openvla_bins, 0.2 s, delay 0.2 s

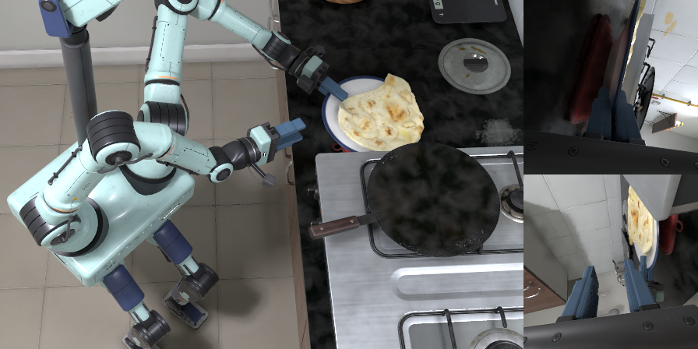R 84 -105 1764, 84 -37 39, -12 57 81, 34. L 211 -205 1966, 77 63 -10, 20 -40 -89, 8. Camera 1617, 2 -52 -85

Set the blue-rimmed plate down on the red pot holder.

128 128 128 128 128 128 94 128 130 130 128 128 128 1
